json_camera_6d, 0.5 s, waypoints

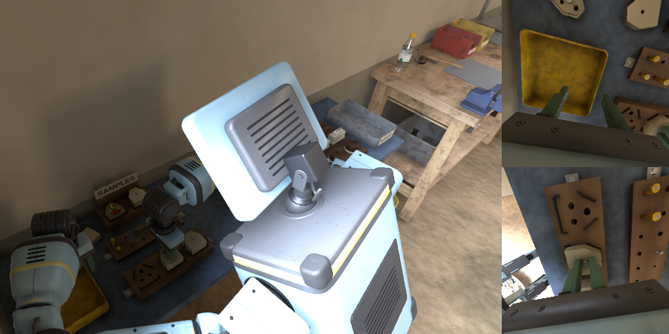R -240 248 1034, -7 73 68, -72 -51 48, 15. L -455 284 933, -7 73 68, 74 -42 53, 62. Base. Camera 973, 7 -73 -68
{"right": {"position": [-0.240, 0.248, 1.034], "rotation": [-0.692, 0.453, -0.561, -0.718, -0.507, 0.477], "gripper": 0.015}, "left": {"position": [-0.455, 0.284, 0.933], "rotation": [-0.672, -0.535, 0.512, 0.738, -0.422, 0.527], "gripper": 0.062}, "base": [0.000, 0.000, 0.000]}

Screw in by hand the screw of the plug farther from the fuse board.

{"right": {"position": [-0.240, 0.247, 1.034], "rotation": [0.287, 0.664, -0.691, -0.956, 0.147, -0.255], "gripper": 0.015}, "left": {"position": [-0.455, 0.284, 0.933], "rotation": [-0.672, -0.535, 0.512, 0.738, -0.422, 0.527], "gripper": 0.062}, "base": [0.000, 0.000, 0.000]}
